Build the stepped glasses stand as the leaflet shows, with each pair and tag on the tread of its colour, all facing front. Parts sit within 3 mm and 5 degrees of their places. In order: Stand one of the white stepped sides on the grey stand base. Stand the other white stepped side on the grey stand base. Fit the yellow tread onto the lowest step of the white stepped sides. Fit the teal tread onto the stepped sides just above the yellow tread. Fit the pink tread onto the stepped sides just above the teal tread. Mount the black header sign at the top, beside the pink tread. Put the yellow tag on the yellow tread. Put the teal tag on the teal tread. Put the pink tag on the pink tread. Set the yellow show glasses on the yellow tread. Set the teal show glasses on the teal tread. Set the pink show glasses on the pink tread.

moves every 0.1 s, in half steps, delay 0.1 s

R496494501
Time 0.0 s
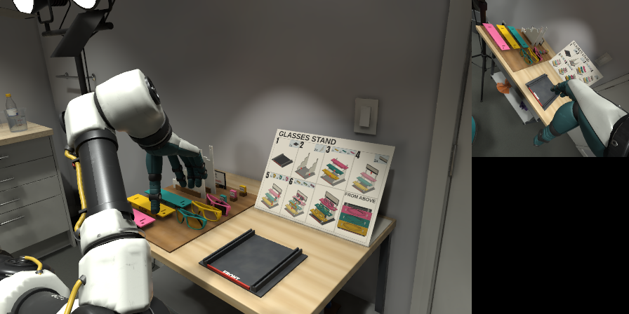C519 R467566402500600500533500594096t515488623i521606624m504606625r487607622l472604602e465573322

E493510
E478533
E460559
E452572
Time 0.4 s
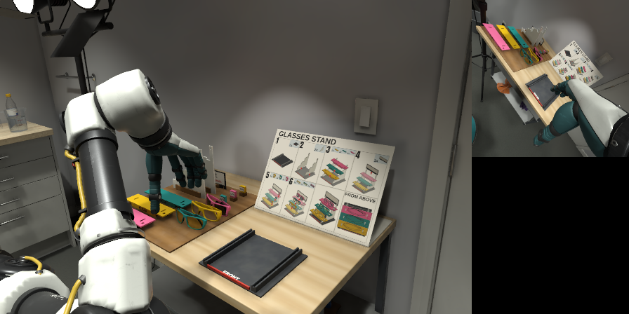C519 R467566402500600500533500594096t515488623i521606624m504606625r487607622l472604602e465573322

E458562
hold
hold
hold
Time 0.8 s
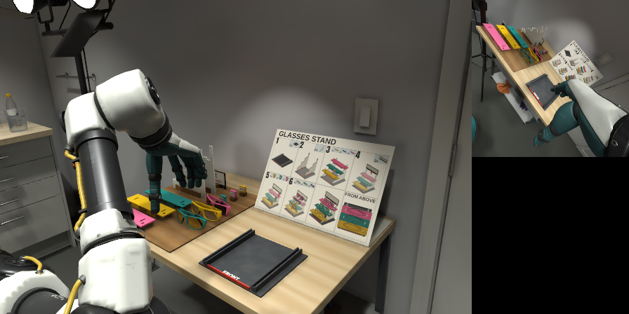C519 R467566402500600500533500594096t515488623i521606624m504606625r487607622l472604602e465573322

hold
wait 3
R496492499e507504507
R496482499e509496505
R494468497501500499500e510484504
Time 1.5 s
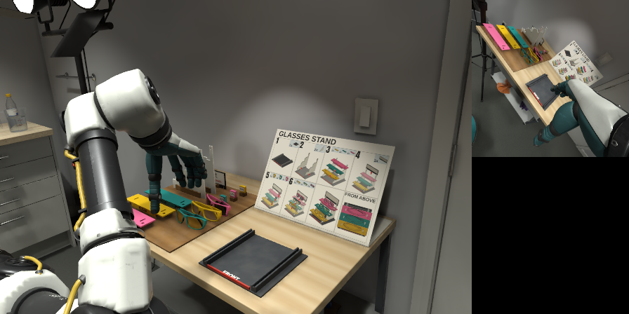C519 R467565402500600500533500594096t515488623i521606624m504606625r487607622l472604602e465572321

R494454497e513470504
R494444497e503450494
R496436499e482424478
R494434500e475418474
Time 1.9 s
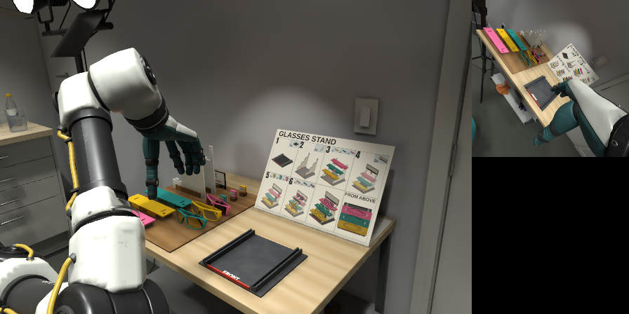C519 R467555401500600500533500594096t515488623i521606624m504606625r487607622l472604602e462560318

R493438502e488430483
R496446504e506452497
R499450504e514460502
R499450504e506452497
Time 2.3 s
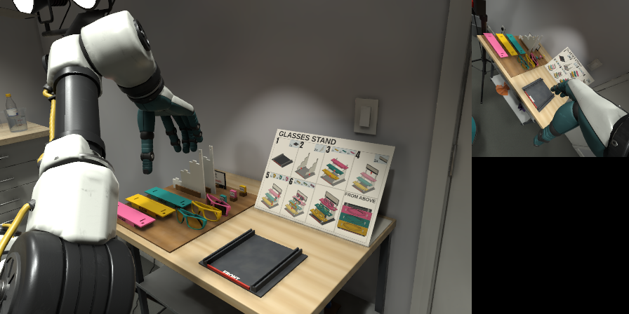C519 R466544400500600500533500594096t515488623i521606624m504606625r487607622l472604602e460546315

R497448503e500448494
R494448503e504452496
R494450503e507454498
R497450506e503450497
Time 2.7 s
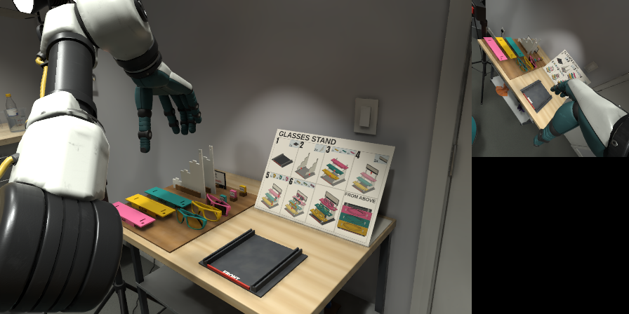C519 R466535400500600500533500594096t515488623i521606624m504606625r487607622l472604602e458534312

R497452506e504454498
R497452506e506456500
R497452506e508458500
R497458506e520470508
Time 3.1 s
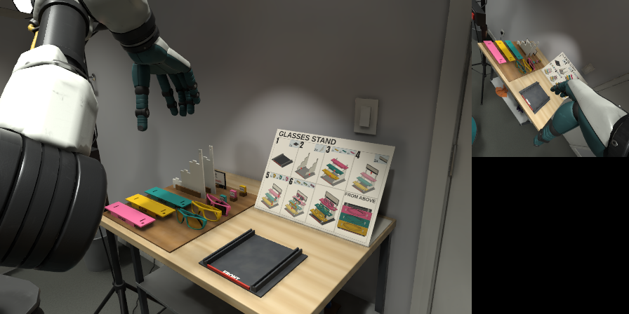C519 R466526401500600500533500594096t515488623i521606624m504606625r487607622l472604602e458523311

R497468506e536496520
R499482507499500501500e530506517
Re515506511
hold
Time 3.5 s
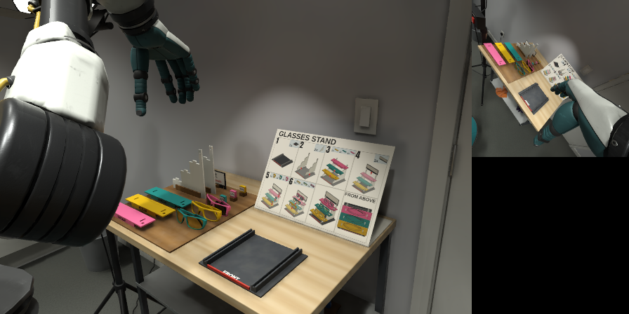C519 R467522401499600500533500594096t515488623i521606624m504606625r487607622l472604602e462521313

hold
R496494502
hold
hold
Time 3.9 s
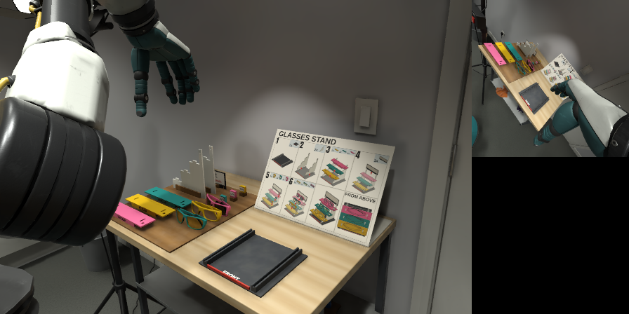C519 R467523401500600500533500594096t515488623i521606624m504606625r487607622l472604602e462521313

R500496506
R503498511500498500500
R508500521501498501500
R515504531503496503500
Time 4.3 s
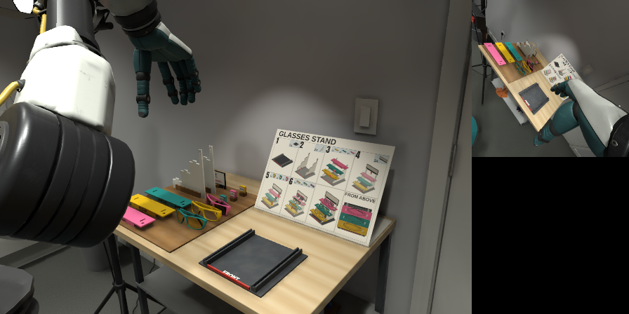C519 R468523403499600500532500595096t515488623i521606624m504606625r487607622l472604602e463522315

R521510539503496503500e538536541
R526518546503496506500e543544551
R530524553504496507500e544550558
R530530558503494508500e543560565
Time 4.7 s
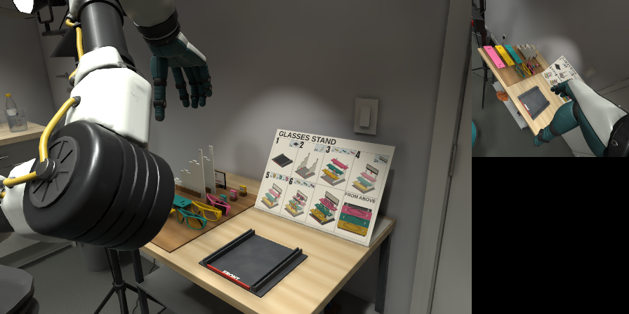C519 R473528411495600503530499596096t515488623i521606624m504606625r487607622l472604602e471530324

R530536564503494508500e542566572
R528542567502496510500e536572575
R524550569503498511500e528572575
R521556569502498513500e521574571
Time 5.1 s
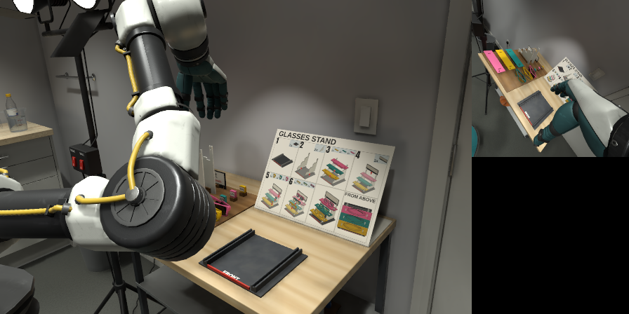C519 R480537424487599505527499596096t515488623i521606624m504606625r487607622l472604602e479544339

R516560565500500511500e514572567
R512558560500500511500e506564563
R506558555499500510500e500562555
R503552547499500510500
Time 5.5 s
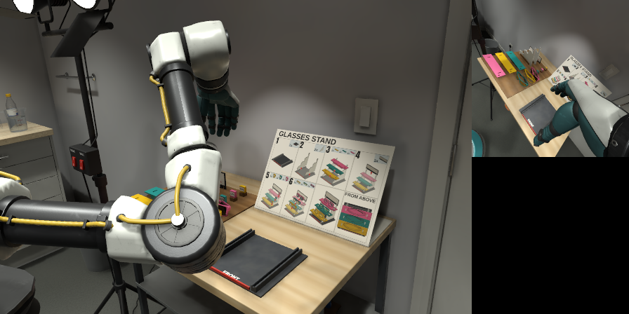C519 R483550436479598504526502597096t515488623i521606624m504606625r487607622l472604602e480558352

R499546540497500509500
R498536531499500507500
R496524521499500504500
R498512511
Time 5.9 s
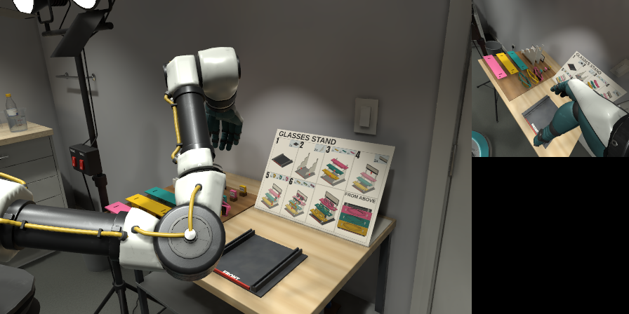C519 R483559443473596503526504596096t515488623i521606624m504606625r487607622l472604602e479567360

hold
R496498499
R496496499
hold
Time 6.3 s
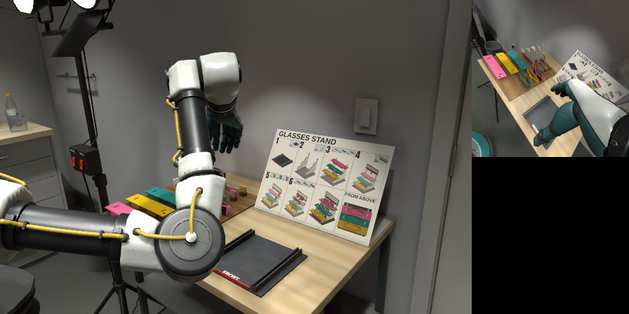C519 R483560443473596503526504596096t515488623i521606624m504606625r487607622l472604602e479568360

hold
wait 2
R494492500
hold
hold
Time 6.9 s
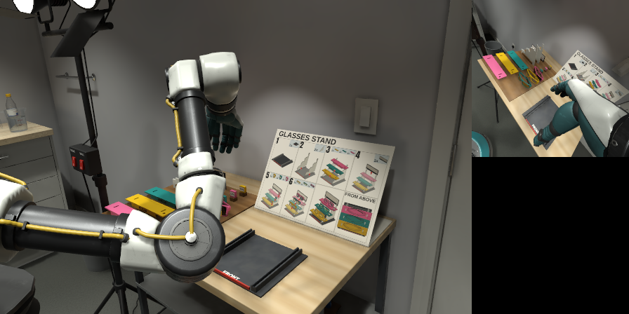C519 R482560443473596503526504596096t515488623i521606624m504606625r487607622l472604602e479568361

hold
R506506514501502499500t500506501i500494501m500493500r500493500l500495503
R519520532503506497500t500512501i500488501m500488500r500488500l500491505
R530542556505508494500t500513501i500486501m500488500r500488500l501491504
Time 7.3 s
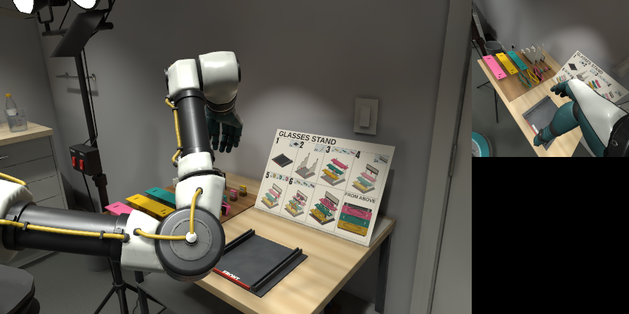C519 R484561445474596504527504596095t515492624i521601625m504602625r488602622l472601604e478571365

R535558571504510493500t500512500i500489500m500488500r500488500l501490504
R525572578500512492500t500512500i500489500m500488500r500488500l500492503
R512576575494512492500t500512500i500489500m500488500r500488500l500483502
R499566559493508493500t500512500i500489500m500488500r500488500l500487500
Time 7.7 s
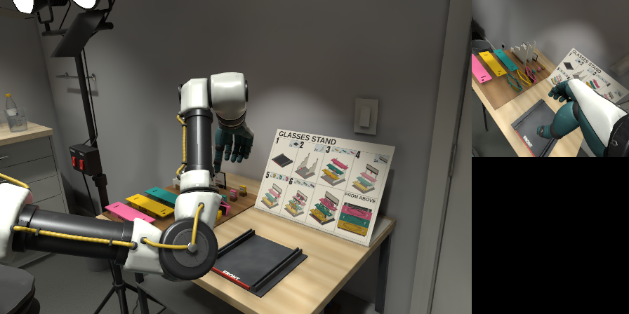C519 R490574459478597507534501594062t515508624i521584626m504585625r488585622l472588609e469585384

R493548540494504495500t500511500i500488500m500488500r500488500l500491499
R492524520497502494500t500509500i500495500m500490500r500493500
Rt500502500i500494500m500495500r500495500l500495500
Rt500503500m500497500r500497500
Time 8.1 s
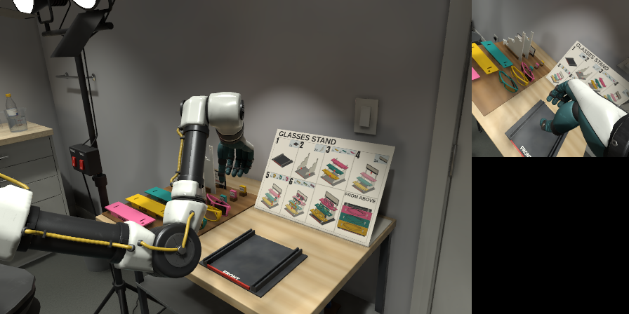C519 R490583466481598503537504593036t515521625i521573626m504571625r488573622l472576609e463590392

R497496497500500500500
Rt501510498i500495499m500497499
Rt500503499i500498499m500499499
Rt500499500i500501500m500501500 B502501501
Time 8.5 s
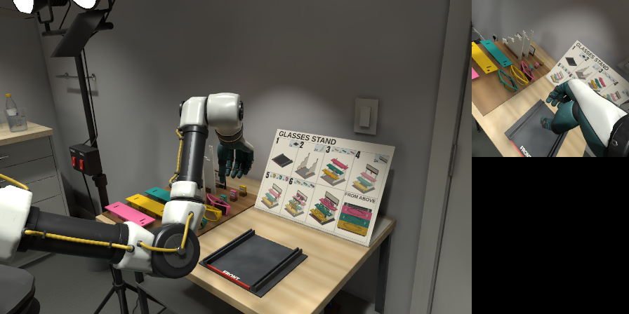C519 R490583466481598503537504593026t516527624i521567625m504568625r488570622l472572609e463590392

Rm500501501 B507505505
B515511511
B522517517
B529523522
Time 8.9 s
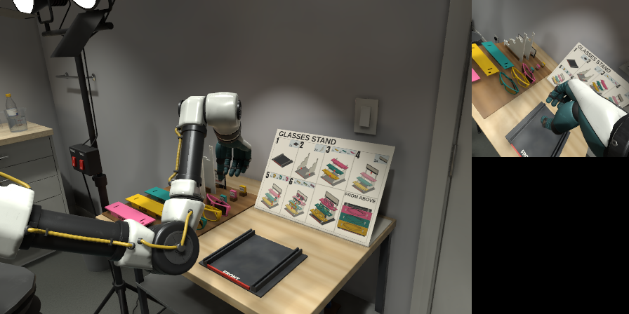C519 R486583473481598503535503594030t515524624i521569625m504569626r488570622l472572609e460590402

B535528526
B539531529
B542534532
B544535534
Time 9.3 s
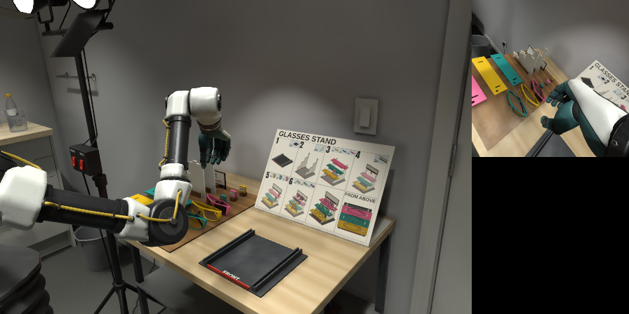C519 R470583504481598501527504596030t515524624i521569625m504569626r488570622l472572609e449590431

B545535535
B544535535
B541533532
B538530529
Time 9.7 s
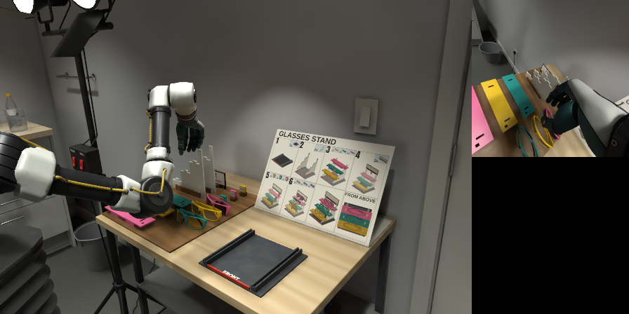C519 R446583539481598499517504599030t515524624i521569625m504569626r488570622l472572609e433590464

B534527525
B529523522
B522517517
B514511511
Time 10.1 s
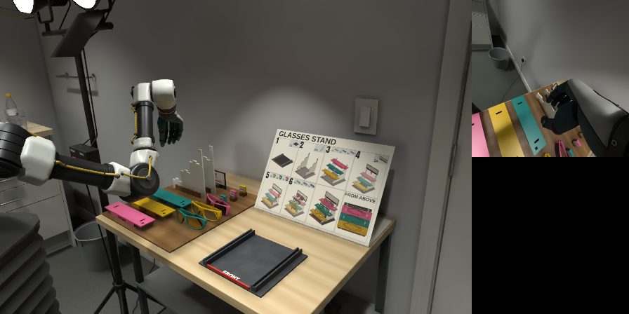C519 R427583562481598498509504599030t515524624i521569625m504569626r488570622l472572609e422590484

B507505506
hold
hold
hold
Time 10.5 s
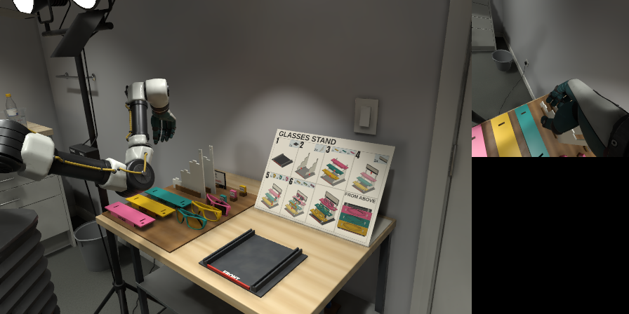C519 R424583566481598498508504600030t515524624i521569625m504569626r488570622l472572609e420590486

hold
hold
hold
hold
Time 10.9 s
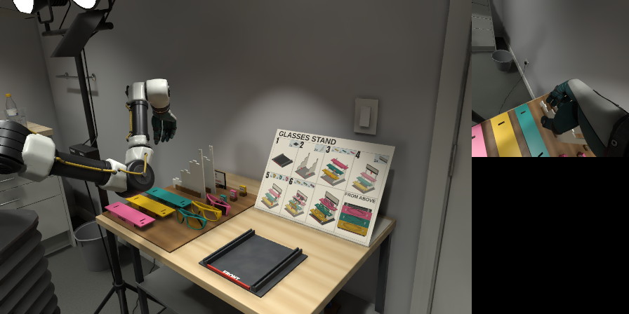C519 R423583566481598497508504600030t515524624i521569625m504569626r488570622l472572609e419590487

hold
hold
hold
R506502506501506497500
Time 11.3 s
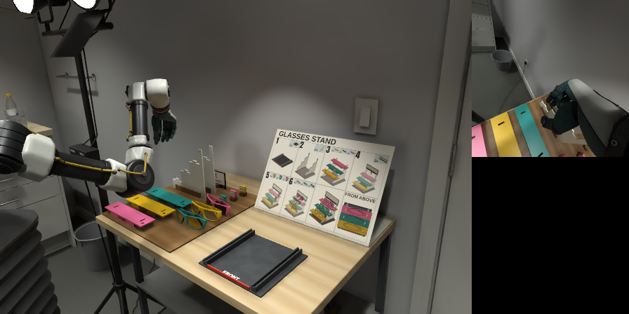C519 R424583566481598498508504600030t515524624i521569625m504569626r488570622l472572609e420590487

R516508516501514495500
R529518527500522491500
R538528534499528487500
R545540539498534480500
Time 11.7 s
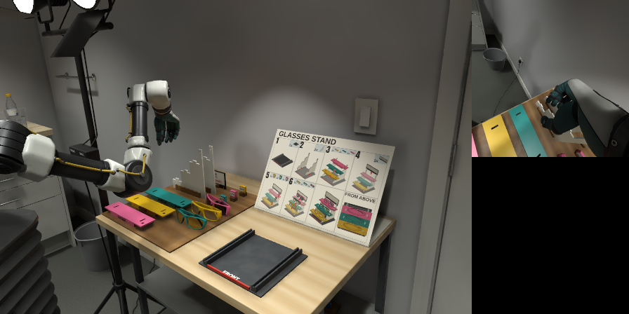C519 R428586570485599499519503598030t515524624i521569625m504569626r488570622l472572609e415591491

R549546537496538472500
R544548533492538466500
R534544524487536461500
R522536515483528459500
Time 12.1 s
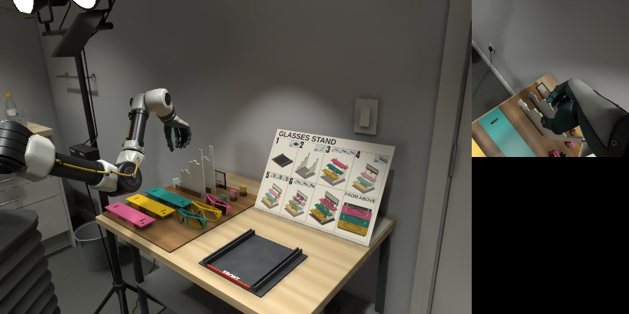C519 R439596577503600496543502590030t515524624i521569625m504569626r488570622l472572609e403593498

R512528509484522461500
R505520504488514467500
R501514502491508475500
R500506500
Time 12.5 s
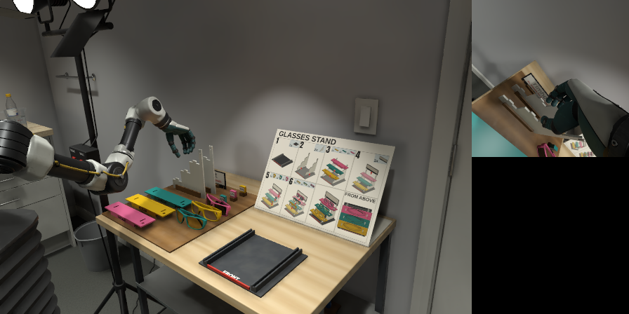C519 R442602579525595485555499583030t515524624i521569625m504569626r488570622l472572609e393594501

hold
R498498497499500498500
hold
hold
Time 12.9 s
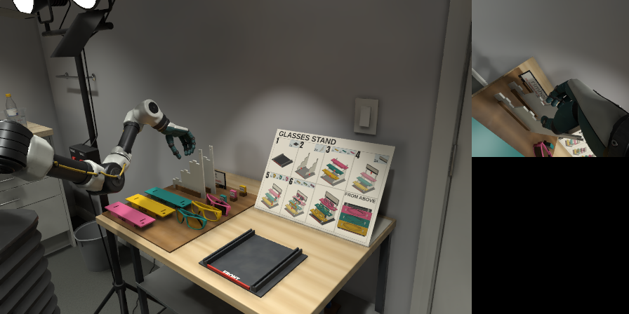C519 R443603579529594482556498583030t515524624i521569625m504569626r488570622l472572609e392595502

R497496499
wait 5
R498496497
R500496496
hold
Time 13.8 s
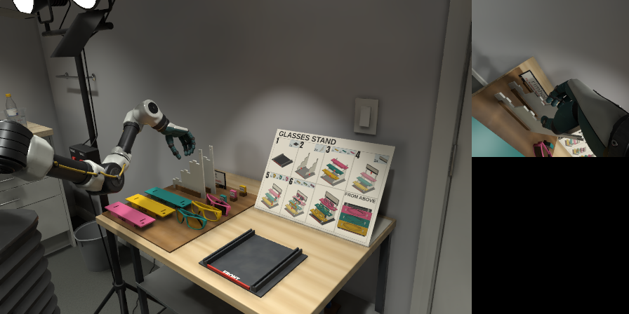C519 R443603579529594482556498583030t515524624i521569625m504569626r488570622l472572609e392595502

hold
hold
R502512487t500504500i500496500m500496500r500496500l500496500
R507530480i500498499m500498499r500493500l500494500
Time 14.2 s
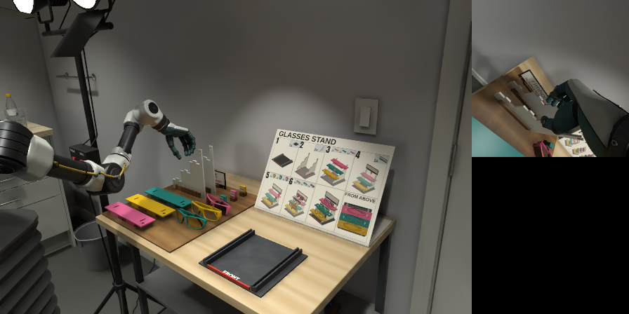C519 R443603578529594482556498583028t515525624i521568625m504568626r488569622l472571609e393595501

R513544474i500495500m500495500r500495500l500496500
R515546478500502500500t500503500i500496500m500496500r500497500l500497500
R515550482t500503500
R514550488t500504499i500499499m500499499r500495500l500495500
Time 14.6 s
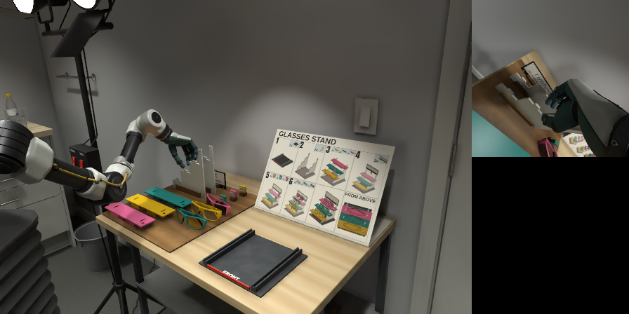C519 R446614574529594482557498582019t515529624i521563625m504563625r488564622l472566609e395601495

R512546489t500503500i500496500m500495500r500495500
R512538489t500503500r500494500l500495500
R507522492r500494500l500495500
Rt499503500i500495500m500495500r500494500l500495500
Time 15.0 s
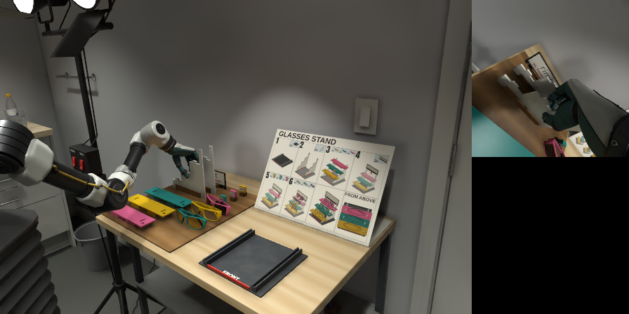C519 R449622572529594482557499582011t516533624i521559625m504559625r488557622l472559609e397605491

Rt499503500m500495500r500494500l500495500
Rt500503501i500495500m500495500l501495500
Rt500503501i500495500m500495500
R499496498t500505500i500495500
